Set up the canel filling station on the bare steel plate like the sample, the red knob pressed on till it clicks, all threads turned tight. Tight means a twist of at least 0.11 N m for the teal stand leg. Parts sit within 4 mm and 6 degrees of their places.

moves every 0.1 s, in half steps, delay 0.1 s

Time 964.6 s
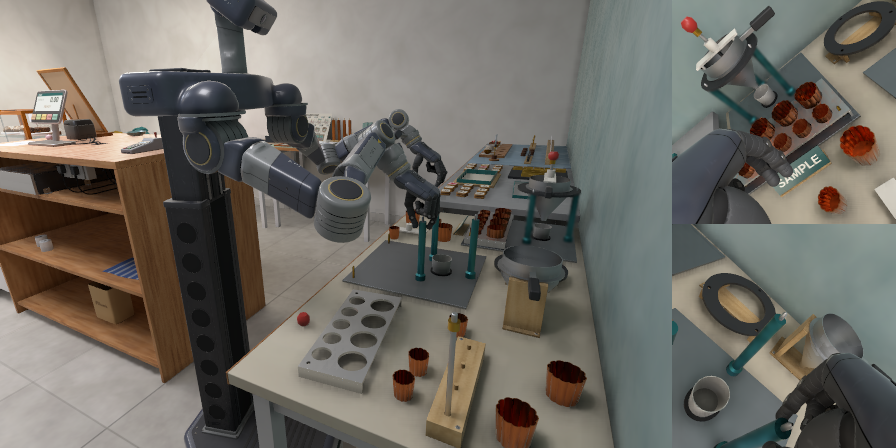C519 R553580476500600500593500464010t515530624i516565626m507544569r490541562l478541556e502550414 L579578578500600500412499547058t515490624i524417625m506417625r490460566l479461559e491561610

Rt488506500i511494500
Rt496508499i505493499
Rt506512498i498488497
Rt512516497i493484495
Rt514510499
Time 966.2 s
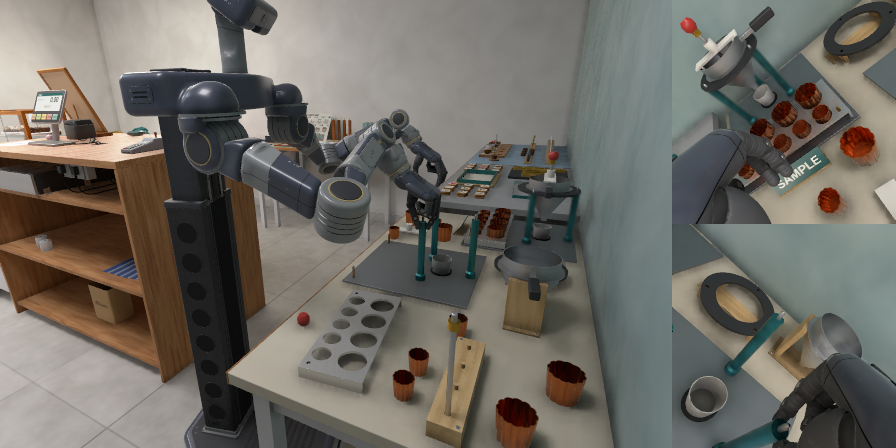C519 R553580475500600500593500463000t509537623i517558625m507544569r490541562l478541556e502550413 L579578577500600501412499547058t515490624i524417625m506417625r490460566l479461559e491561610

Rt507491501i498506500
hold
hold
Rt500499500
Ri501501500
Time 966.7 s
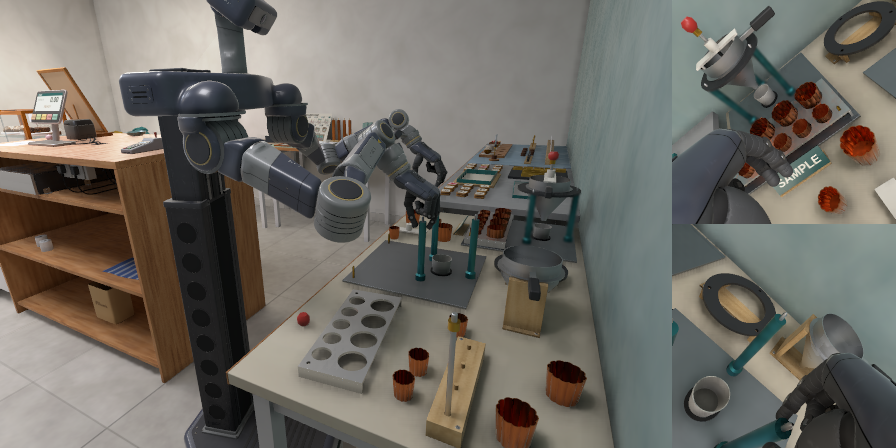C519 R553580476500600500593500464010t516529624i515564626m507544569r490541562l478541556e502550414 L579578578500600500412500547058t515490624i524417625m506417625r490460566l479461559e491561610

Ri500500499
Ri499500500m500499503r500500502l500499501
Ri499500500m500499504l501498503
Rt500498500i500503500r500500502
Rt499495501i500505500m499500502r500500502l500500502
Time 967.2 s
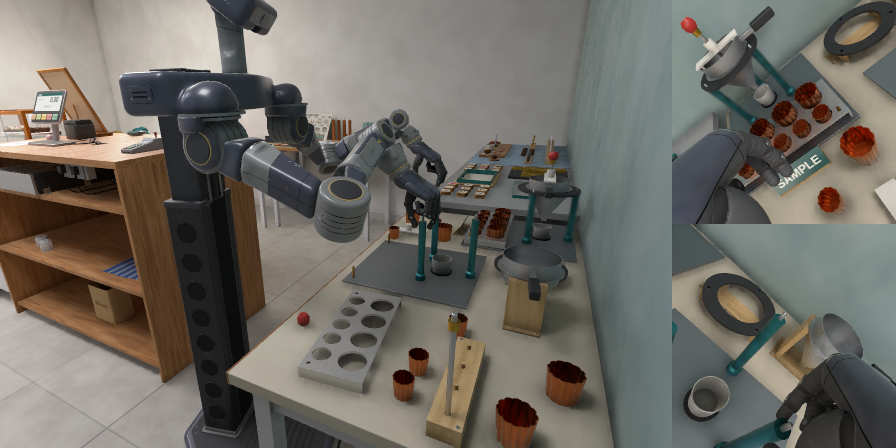C519 R553580475500600500593500464010t516529624i515565625m507543572r490541564l478539557e502550414 L579578577500600500412499547058t515490624i524417625m506417625r490460566l479461559e491561610

Rm499500502l500500501
Rr500499501
hold
hold
R498480499e506484499 L489498481500504500500t500505500i500495500m500495500
R497462495 L479498462500506500500t500506500i500493500m500494500
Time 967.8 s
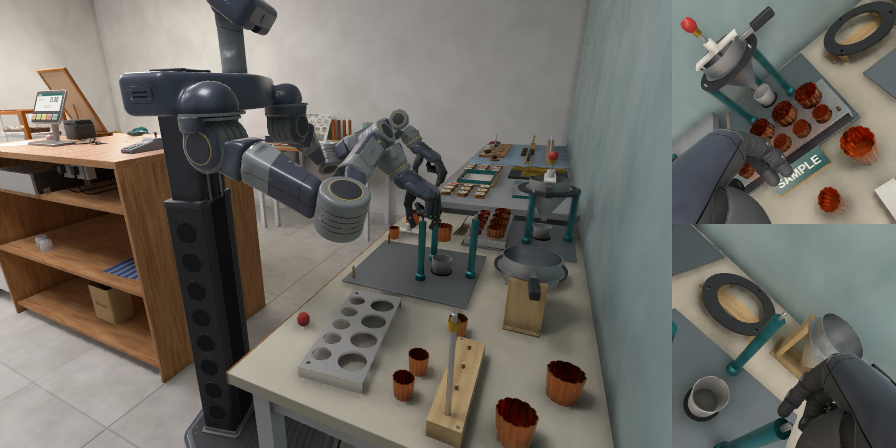C519 R553580475500600500593500464018t515524625i515570625m506543574r490540566l478539560e502550414 L579578577500600500412499547058t515490624i524417625m506417625r490460566l479461559e491561610

R494452479 L468498441500510500500i500495500m500495500e498508496
R490452458 L461498425500512500500e499510494
R482460429500502500500 L453498411500514500500e505512491
R478468406500504500500e456490431 L450498403500516500500e509514489
R477470394e444474416 L449498400500518500500e514512486
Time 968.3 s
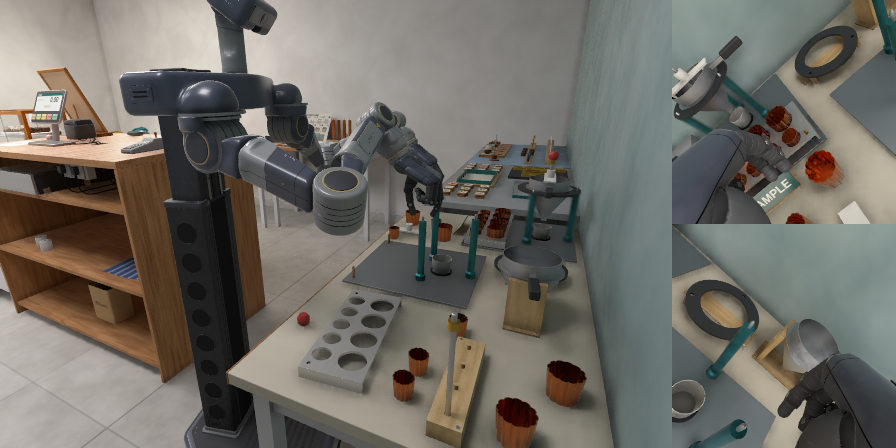C519 R551569467500600500593500463018t515524625i515570625m506543574r490540566l478539560e500545407 L570578561500600500417499555070t515496624i524411625m506411625r490460566l479461559e490564608

R476470393500502500500e434472419 L448498399500518500500e521508484
R474472395500502500500e430488431 L448498402499516502500e525506482
R476472396500504500500e427498441 L450498403499516502500e533504481
R476470396e426500448 L450498403498516499500e537502476
R476470396500502500500e426500455 L450498403498516499500e544500471
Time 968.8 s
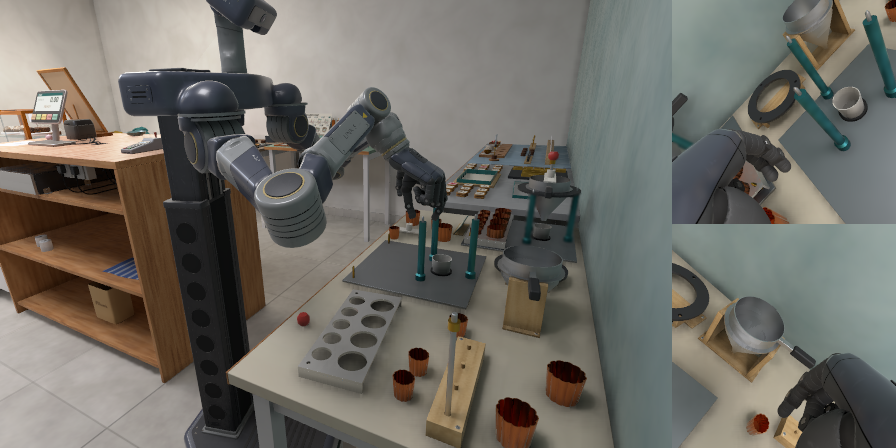C519 R545561438500600500592500460018t515524625i515570625m506543574r490540566l478539560e481541387 L557578534500600500427499568070t515496624i524411625m506411625r490460566l479461559e496566604

R477470394500504500500e428500462 L450498403500518500500e550498466
R477470394e430500469 L450500403500518500500e555496460
R476472396499502502500e433500474 L450500403499516502500e556494453
R476472396499504502500e438498481 L448498405499516502500e560492445
R478470397e443496485 L450498406498516499500e559490437
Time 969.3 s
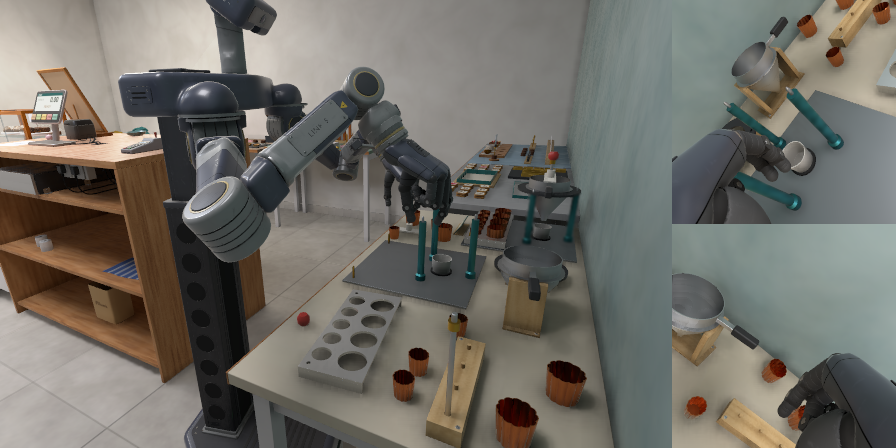C519 R538553409500600500591500458018t515524625i515570625m506543574r490540566l478539560e461541377 L543578507500600500438499579070t515496624i524411625m506411625r490460566l479461559e510565594

R478470397500504500500e448496489 L448498405498516499500e556488430
R478470397e455492492 L448498405500516500500e556486421
R476470396498502499500e461490491 L451500404500516500500e549486416
R475470397498504499500e467488494 L451500404497516500500e540486412
R476470399e478484495 L448498405497518500500
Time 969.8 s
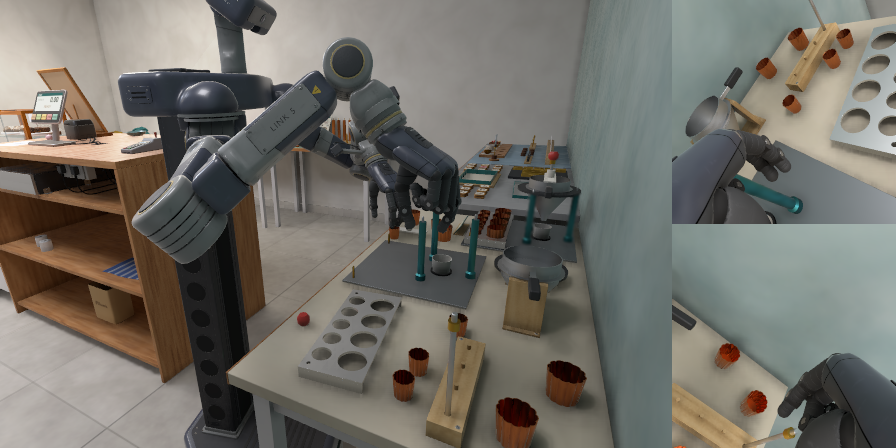C519 R532545380500600500590500456018t515524625i515570625m506543574r490540566l478539560e447539374 L529578480500600501451499587070t515496624i524411625m506411625r490460566l479461559e526561573

R477472407500502500500e483484496 L450498406498518499500
R481476418500502500500e493480497 L450500406498516499500
R485480439e494486498 L450504406500516500500
R489486460497502500500e498490499 L454508407500516500500
R494492482e498492499 L460522409497514500500
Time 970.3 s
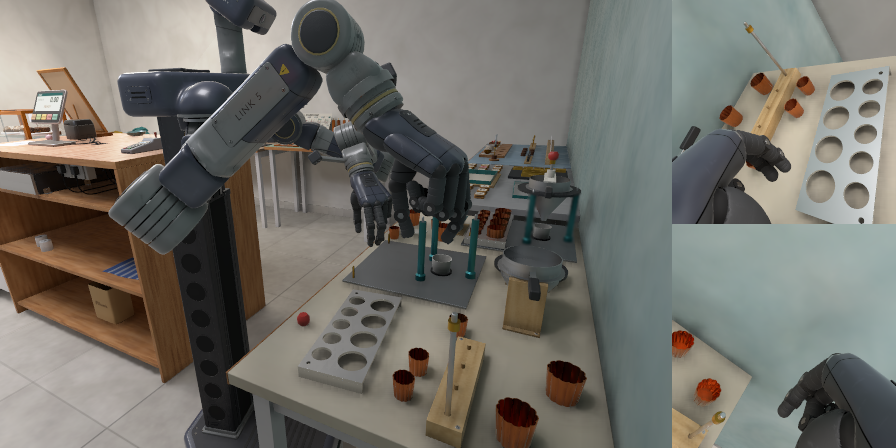C519 R527539355500600501589500454018t515524625i515570625m506543574r490540566l478539560e442535373 L515578453500600501466499594070t515496624i524411625m506411625r490460566l479461559e532556546

L466540411497512500500
L478558418497510500500
L488570429498506499500
L497576443498504499500
L504574457e480520477
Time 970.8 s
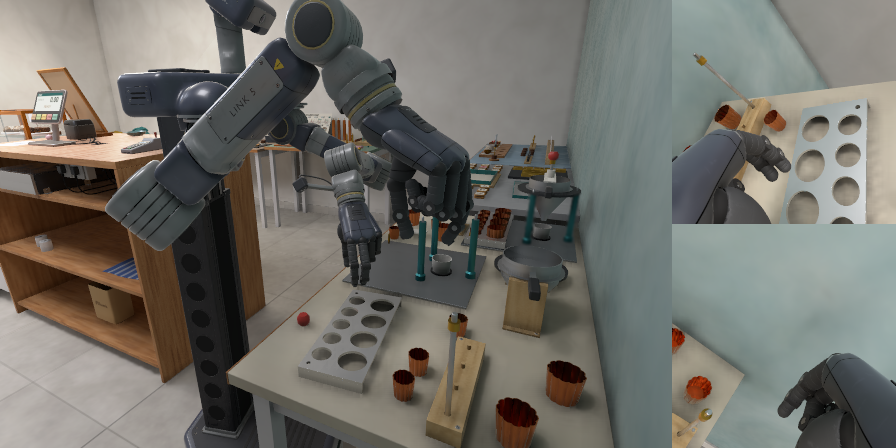C519 R526538353500600500588500453018t515524625i515570625m506543574r490540566l478539560e442534373 L507591429500600501476499597070t515496624i524411625m506411625r490460566l479461559e527558527

L507558472e486514486
L504540485e489512491
L504520495
L502506501
hold
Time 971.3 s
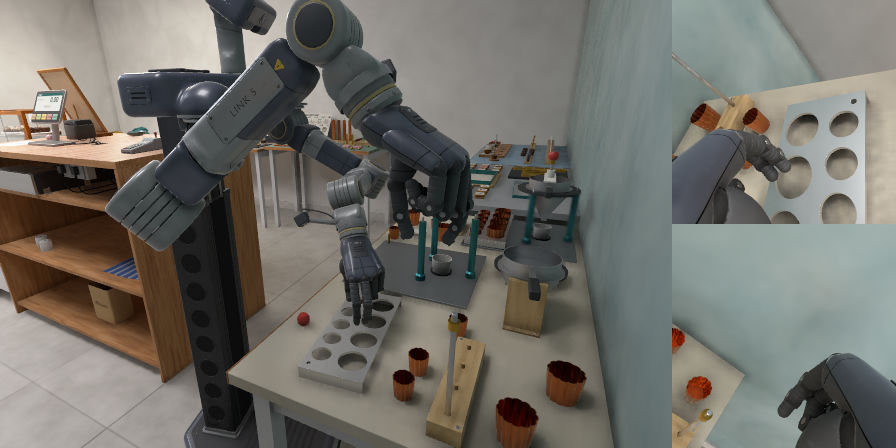C519 R526538353500600500588500453018t515524625i515570625m506543574r490540566l478539560e442534373 L508604421500600500477500597070t515496624i524411625m506411625r490460566l479461559e524561523

hold
hold
hold
R499498507 L499498504
hold
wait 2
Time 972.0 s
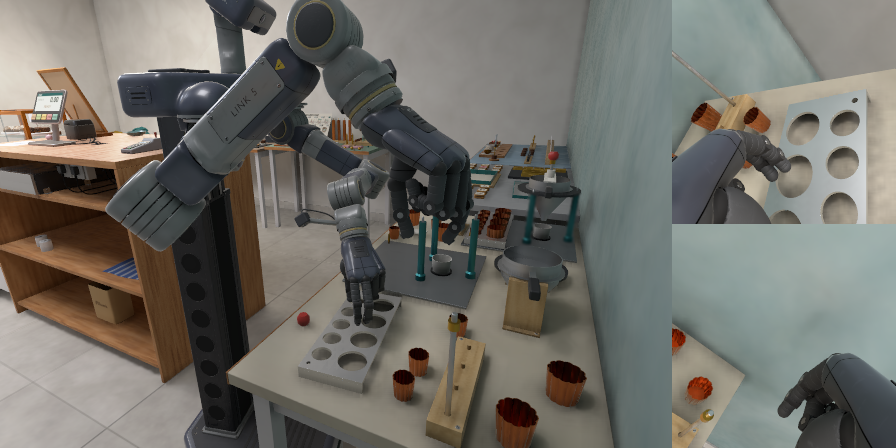C519 R526538353500600500588500453018t515524625i515570625m506543574r490540566l478539560e442534373 L508605422500600500477500597070t515496624i524411625m506411625r490460566l479461559e524562523

L499510504
L499524504
L499532504
L499536504t500495500i500504500m500504500
L497532503t500494500i500505500m500505500
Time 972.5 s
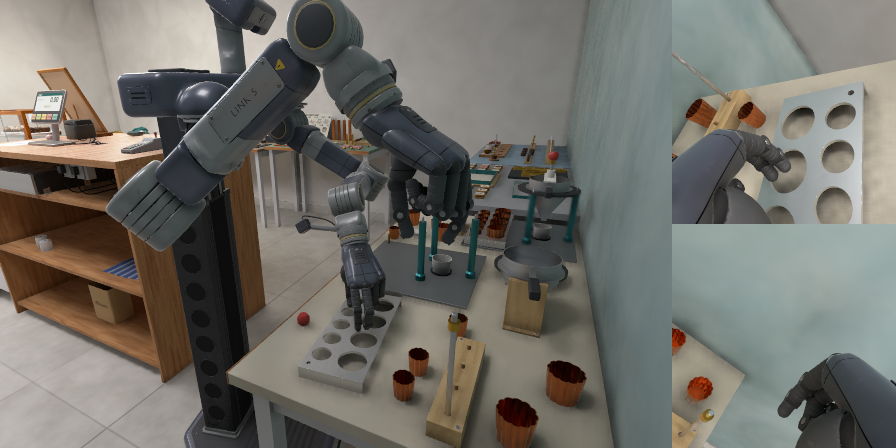C519 R526538353500600500588500453018t515524625i515570625m506543574r490540566l478539560e442534373 L509609422500600500477500597070t515496624i524411625m506411625r490460566l479461559e523564524

L499524504500498500500t500494500i500505500m500505500
L497512503t500495500i500505500m500505500
Lt500495500i500505500m500505500
L499498502t500501500i500505500m500505500
Lt501500500i499500500m500501500
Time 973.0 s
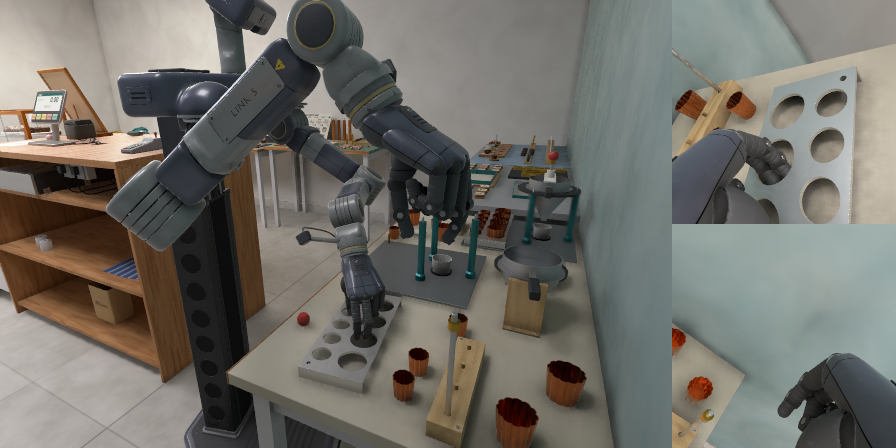C519 R526538353500600500588500453018t515524625i515570625m506543574r490540566l478539560e442534373 L508615422500600500476500597056t515489624i524419625m506418625r490460566l479461559e521566525

Lt501490500i499504500m500504499r500500499l500499499
Lt501478497i499508499m500508498r500500497l501500498
Lt502472495i499513498m500512497l501500497
Lr500500497l501500497
L499496502t501474495i499516498m499513497r500500497
L497482503r500500497l500500498
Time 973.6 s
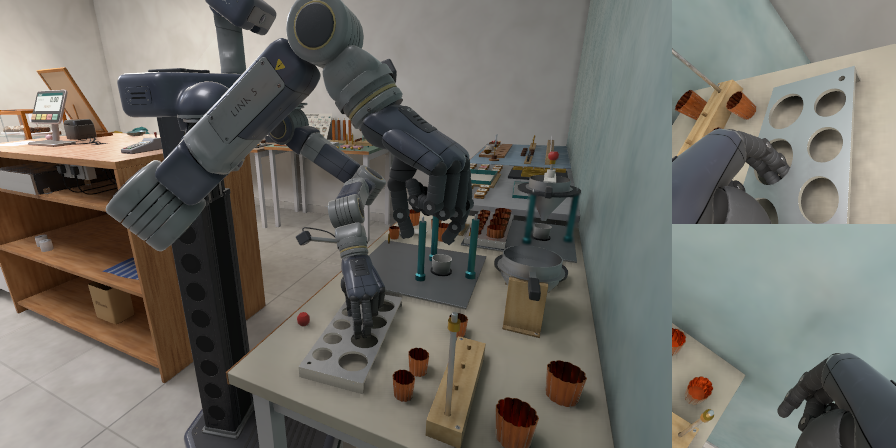C519 R526538353500600500588500453018t515524625i515570625m506543574r490540566l478539560e442534373 L508615422500600500476500597052t515486624i523419625m507420625r490460563l479461556e521566525

L498462506r500500497l500500498e511482499
L496440517e519474505
L495426532t503473495i500515498r500499497l500499498
L499426553500502500500
L508436573
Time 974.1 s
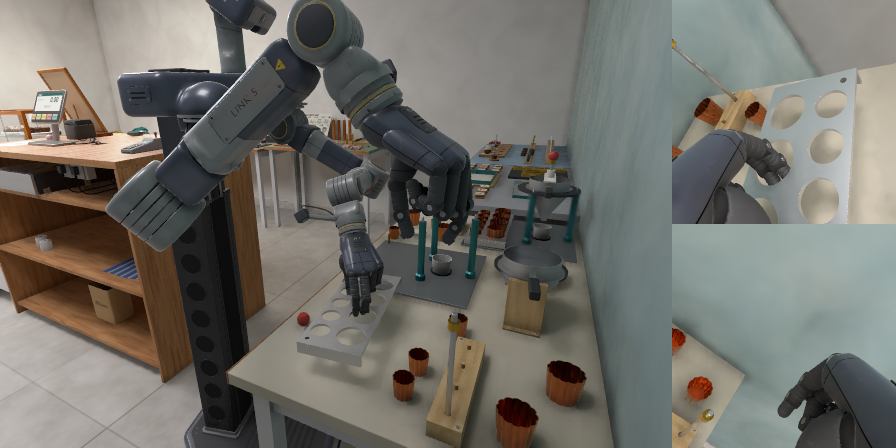C519 R526538353500600500588500453018t515524625i515570625m506543574r490540566l478539560e442534373 L508601427500600500476500597051t514487624i523420625m507421625r490459558l479460553e525562526

L520458590500504500500r499499498l500499499e520500578
L529476598e513504593
L534486602500504500500e503508598
L534486602502504501500r500499499l500499499e497508600
L532486600502504501500e489506599
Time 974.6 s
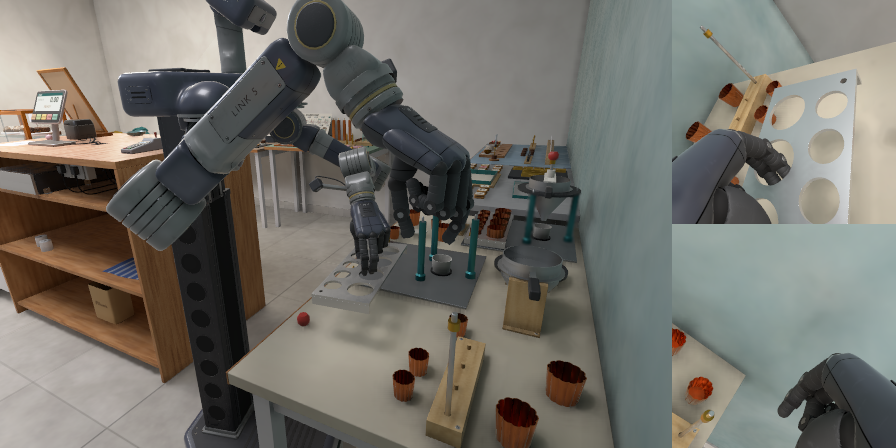C519 R527538353500600500588500453018t515524625i515570625m506543574r490540566l478539560e442534373 L516593452500600499479501598051t515487624i523420625m507421625r490458556l478459552e529563548

L532486598500504500500e482502599
L533486599500506500500
L534486602
L534486602502504501500
L533486599502504501500e458494584
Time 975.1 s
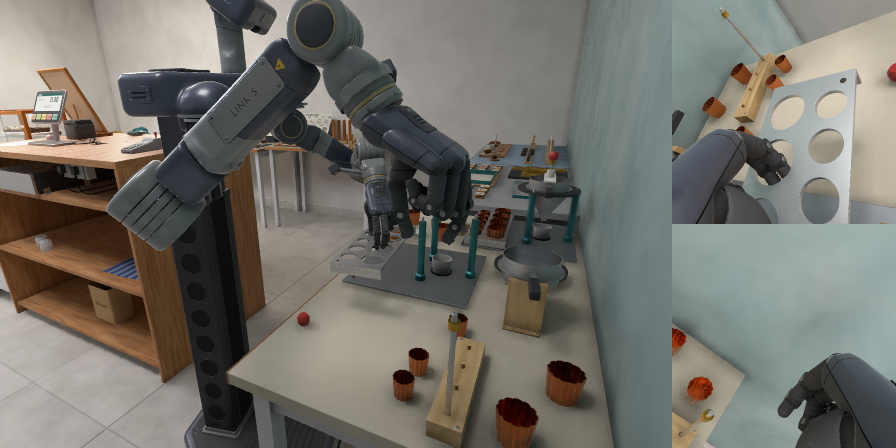C519 R526538353500600500588500453018t515524625i515570625m506543574r490540566l478539560e442534373 L525589479500600499483501598051t515487624i523420625m507421625r490458556l478458551e522564576

L533486599500504500500e453490578
L533492596500504500500e446496570
L528518587500504500500e440510555
L523548570e437522539
L515568543502502501500
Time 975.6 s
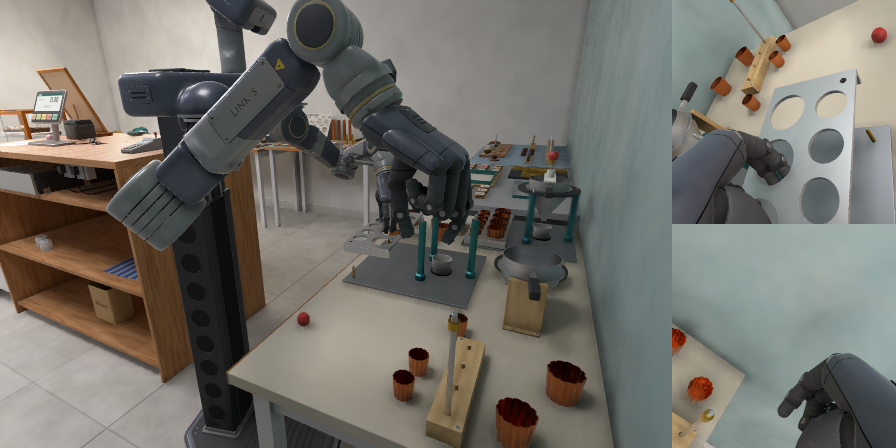C519 R526538354500600500588500453018t515524625i515570625m506543574r490540566l478539560e442534373 L534591503500600499486501599051t515487624i523420625m507421625r490458556l478458551e508565596

L505574517
L500560503
L497540500
L497518500
hold
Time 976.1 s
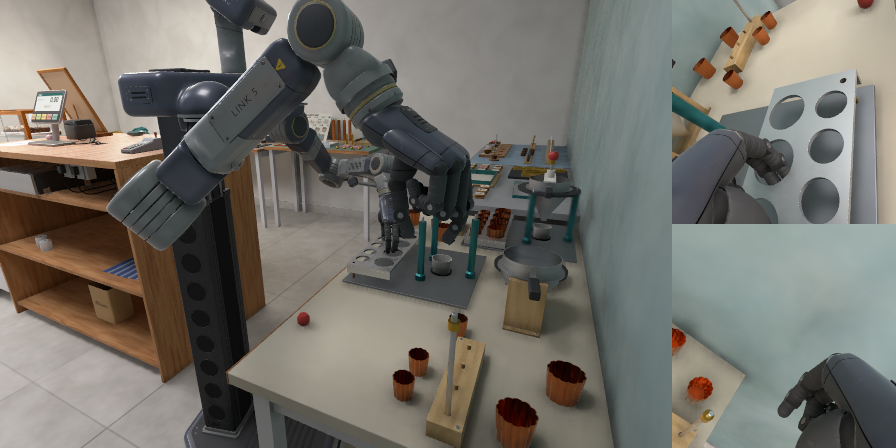C519 R526538353500600500588500453018t515524625i515570625m506543574r490540566l478539560e442534373 L536607507499600500487500599051t515487624i523420625m507421625r490458556l478458551e497572598

hold
hold
L497500503
L496502505499498502500
L496508502
L496514502499500502500
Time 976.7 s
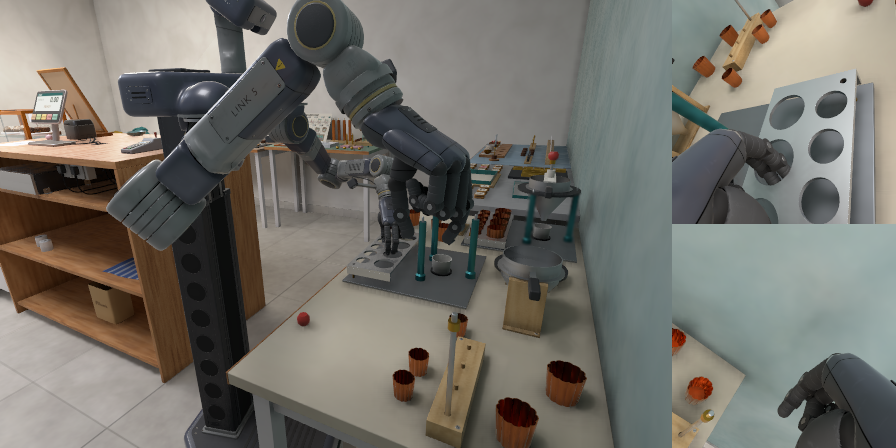C519 R526538353500600500588500453018t515524625i515570625m506543574r490540566l478539560e442534373 L536608507499600500486500599051t515487624i523420625m507421625r490458556l478458551e496573598

L497516503
L499514502
hold
hold
hold
